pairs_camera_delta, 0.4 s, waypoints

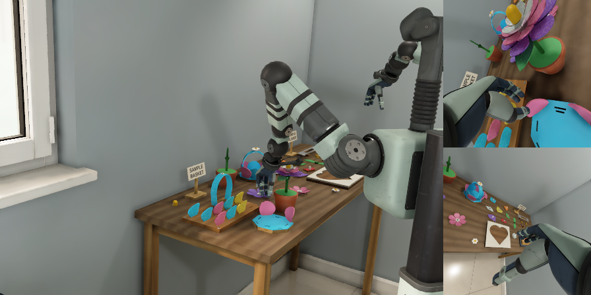R 579 -161 1825, -5 97 24, -28 -25 93, 81, tips 13 -10 103, 18 89 104, 3 90 105, -11 90 102. L 159 162 1690, -2 100 9, 36 10 -93, 18, tips 12 -24 104, 20 -55 105, 5 -55 105, -9 -35 52. Base. Camera 653, 5 -97 -24

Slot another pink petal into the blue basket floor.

R: position x=+0 y=+0 z=+0 rotation rx=+0.0 ry=+0.0 rz=+0.1 | L: position x=-26 y=-4 z=-20 rotation rx=+1.3 ry=-35.9 rz=-9.9 grip=+1 thumb thumb_x=+0 thumb_y=+1 thumb_z=+0 index index_x=+0 index_y=+0 index_z=+0 middle middle_x=+0 middle_y=+0 middle_z=+0 ring ring_x=+0 ring_y=+1 ring_z=+3 | base forward=+0 left=+0 turn_left=+0.0
